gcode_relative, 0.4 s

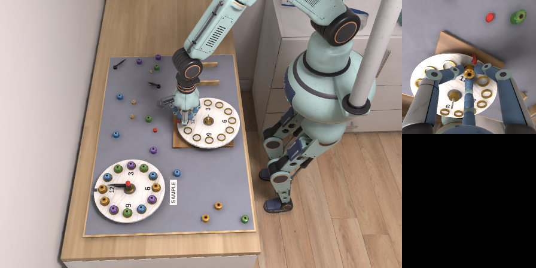R 486 185 70, 6 2 -100, -7 -100 -2, 22, tips 0 -19 147, 18 10 146, -15 9 147. Base. Camera 469 1031 1126, -3 -59 -81, -100 4 0

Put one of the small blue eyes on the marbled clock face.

G91 G1 X1.0 Y0.0 Z12.5 A0.0 B0.0 C0.0 S38.2
M100 (thumb) 0.0 -6.7 -0.1
M100 (index) 3.5 2.9 0.0
M100 (middle) -5.6 3.5 0.2
